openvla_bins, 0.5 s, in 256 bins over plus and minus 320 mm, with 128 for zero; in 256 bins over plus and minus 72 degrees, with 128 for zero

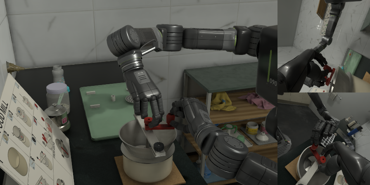R 27 71 857, 1 91 42, 52 35 -78, 34, tips 15 22 124, 23 71 125, 7 71 125, -10 40 66, -21 39 59. L 100 68 845, -60 13 79, -22 92 -32, 15, tips 15 -32 124, 24 -62 125, 7 -62 126, -10 -40 65, -21 -39 59. Base. Camera 589, -1 -91 -41

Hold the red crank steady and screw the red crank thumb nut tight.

128 128 128 127 88 110 89 128 128 128 128 128 128 128 128 128 128 128 128 128 128 128 128 128 128 128 128 128 40 128 128 128 128 128 128 128 128 128 128 128 128 128 128 128 128 128 128
